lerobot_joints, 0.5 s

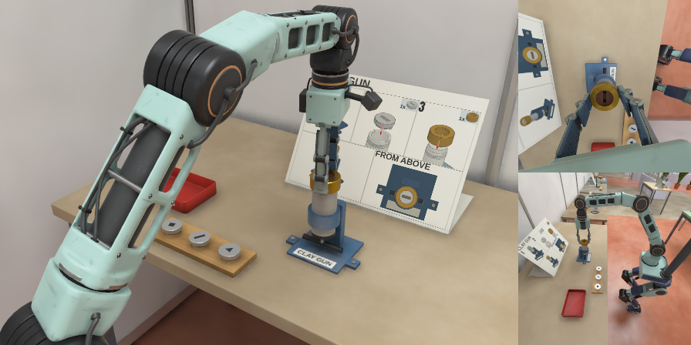R joints 3 33 21 66 -12 82 -102, 595 90 186, 0 0 -100, -88 -47 0, 57. Torso joints 221. Base. Camera -74 -488 672, 58 66 -48, 75 -66 -2
{"j1.pos": 3.4, "j2.pos": 33.3, "j3.pos": 21.1, "j4.pos": 66.3, "j5.pos": -11.6, "j6.pos": 82.3, "j7.pos": -102.0, "grip.pos": 42, "t1.pos": 221.0, "forward.pos": 0.0, "left.pos": 0.0, "turn_left.pos": 0.0}

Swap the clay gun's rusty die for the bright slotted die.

{"j1.pos": 9.7, "j2.pos": 35.7, "j3.pos": 33.0, "j4.pos": 65.3, "j5.pos": -18.6, "j6.pos": 84.4, "j7.pos": -158.8, "grip.pos": 35, "t1.pos": 221.0, "forward.pos": -0.1, "left.pos": -0.2, "turn_left.pos": 0.0}
